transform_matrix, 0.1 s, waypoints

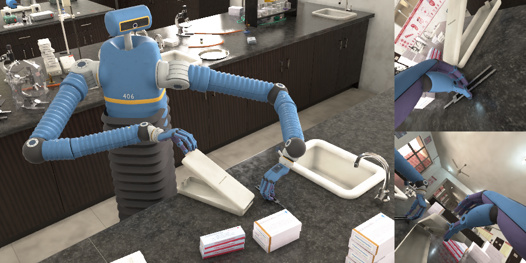R 442 369 209, 35 74 -58, 25 52 82, 58, tips 15 0 143, 23 73 142, 6 73 142, -10 73 137. L 469 714 17, 6 -6 -100, -64 76 -8, 17, tips 15 -25 145, 23 -56 142, 6 -57 141, -11 -55 138. Camera 1879 648 1125, -86 -15 -49, -14 99 -5
right matrix: -0.905 0.246 0.347 0.442 0.425 0.522 0.739 0.369 0.000 0.817 -0.577 0.209; gripper: 0.058; thumb: 0.015 0.000 0.143; index: 0.023 0.073 0.142; middle: 0.006 0.073 0.142; ring: -0.010 0.073 0.137
left matrix: -0.763 -0.644 0.057 0.469 -0.646 0.760 -0.062 0.714 -0.003 -0.084 -0.996 0.017; gripper: 0.017; thumb: 0.015 -0.025 0.145; index: 0.023 -0.056 0.142; middle: 0.006 -0.057 0.141; ring: -0.011 -0.055 0.138

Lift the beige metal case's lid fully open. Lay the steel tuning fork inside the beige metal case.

right matrix: -0.905 0.245 0.348 0.456 0.425 0.520 0.741 0.412 0.000 0.818 -0.575 0.269; gripper: 0.049; thumb: 0.015 0.007 0.145; index: 0.023 0.069 0.142; ring: -0.010 0.068 0.137
left matrix: -0.762 -0.644 0.058 0.469 -0.647 0.760 -0.063 0.714 -0.003 -0.086 -0.996 0.016; gripper: 0.000; thumb: 0.016 -0.058 0.141; index: 0.020 -0.041 0.135; middle: 0.006 -0.049 0.139; ring: -0.011 -0.049 0.135
